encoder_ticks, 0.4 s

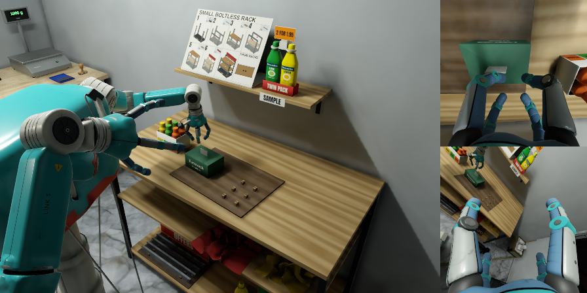R joints 69 40 -18 127 82 -78 111, 372 -33 560, 31 83 -46, 94 -33 5, 126, tips 0 -73 123, 72 0 123, 0 72 123, -72 0 123. L joints -27 56 32 103 58 -95 4, 209 656 149, 4 8 -100, -95 -31 -6, 39, tips 0 26 123, 26 0 123, 0 -26 124, -26 0 123. Torso joints 562. Base. Camera 675 -564 905, -25 81 -52, 96 28 -1
2830,2503,1843,3494,2985,1165,3306,126,0,-73,123,72,0,123,0,72,123,-72,0,123,1745,2685,2415,3215,2712,964,2091,39,0,26,123,26,0,123,0,-26,124,-26,0,123,562,0,0,2048

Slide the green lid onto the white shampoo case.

2830,2502,1843,3494,2985,1165,3306,126,0,-73,123,72,0,123,0,72,123,-72,0,123,1821,2692,2354,3185,2739,935,2118,39,0,26,123,26,0,123,0,-26,124,-26,0,123,562,0,0,2048
